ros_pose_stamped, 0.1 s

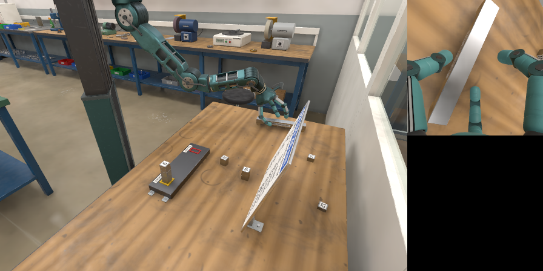R 666 -257 55, 44 -42 -79, -53 -83 15, 74, tips 0 -45 153, 39 23 153, -39 22 153. Base. Camera 128 -1042 540, 19 82 -55, 97 -24 -1
pose: {position: {x: 0.6664, y: -0.2567, z: 0.0552}, orientation: {x: 0.915, y: -0.243, z: 0.282, w: 0.155}}
gripper: {position: 0.0735}
thumb: {thumb_x: 0.0000, thumb_y: -0.0454, thumb_z: 0.1528}
index: {index_x: 0.0391, index_y: 0.0226, index_z: 0.1525}
middle: {middle_x: -0.0386, middle_y: 0.0223, middle_z: 0.1529}
base: {forward: 0.0000, left: 0.0000, turn_left: 0.000}

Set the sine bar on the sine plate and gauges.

pose: {position: {x: 0.6746, y: -0.2645, z: 0.0401}, orientation: {x: 0.915, y: -0.241, z: 0.282, w: 0.156}}
gripper: {position: 0.0744}
thumb: {thumb_x: 0.0000, thumb_y: -0.0458, thumb_z: 0.1528}
index: {index_x: 0.0397, index_y: 0.0230, index_z: 0.1524}
middle: {middle_x: -0.0390, middle_y: 0.0222, middle_z: 0.1530}
